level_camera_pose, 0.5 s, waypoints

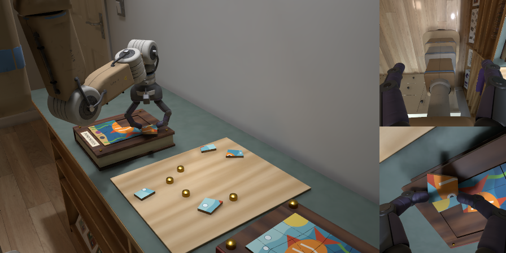R -136 483 986, 1 100 0, -100 1 -8, 41, tips 0 -29 130, 0 29 131. L -635 221 789, 0 100 0, 84 0 55, 126, tips 0 75 146, 0 -74 147. Base. Camera 551, -1 44 90, 100 3 0
R466621497501600500400501492041t500500500i500500500 L341555447500600500584500555126t500500500i500500500 B500500500

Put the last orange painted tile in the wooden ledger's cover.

R448621511500600500406500465026t500508497i500485494
